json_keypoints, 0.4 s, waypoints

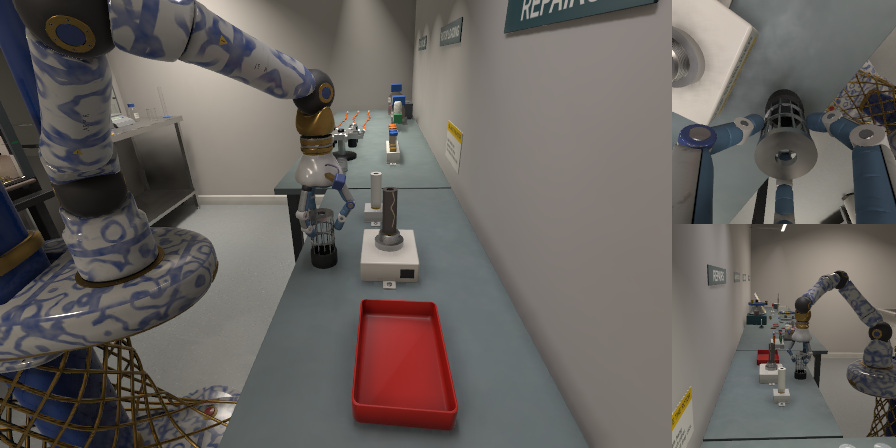R 476 -24 91, -1 -1 -100, -98 21 1, 49, tips 0 -32 146, 29 17 146, -27 17 146. Camera 436 -636 388, 10 89 -44, 99 -14 -5
{"arm": {"points": [477.0, -22.6, 210.5, 509.7, -30.7, 90.3, 442.2, -16.3, 90.8], "thumb": [0.0, -31.6, 146.0], "index": [29.4, 16.6, 146.3], "middle": [-27.4, 16.5, 146.2]}}

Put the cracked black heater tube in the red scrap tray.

{"arm": {"points": [489.4, -26.7, 294.7, 527.3, -38.3, 174.5, 450.0, -16.7, 174.9], "thumb": [0.0, -37.1, 146.0], "index": [34.1, 19.4, 146.2], "middle": [-33.1, 19.5, 146.2]}}
